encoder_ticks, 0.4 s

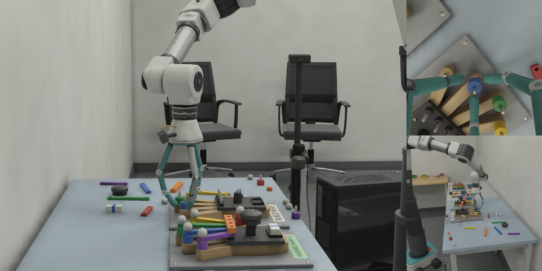R joints 66 60 -103 84 -100 56 -48, 459 -357 49, 0 0 -100, -23 -97 0, 33, tips 0 -23 199, 20 12 199, -20 11 199. Torso joints 532. Base. Camera 1352 867 458, -60 -78 -16, -79 61 0
2802,2733,877,3004,907,2683,1499,33,0,-23,199,20,12,199,-20,11,199,532,0,0,2048

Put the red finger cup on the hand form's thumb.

2826,2826,881,3119,886,2711,1534,34,0,-23,199,20,12,199,-20,12,199,532,0,0,2048
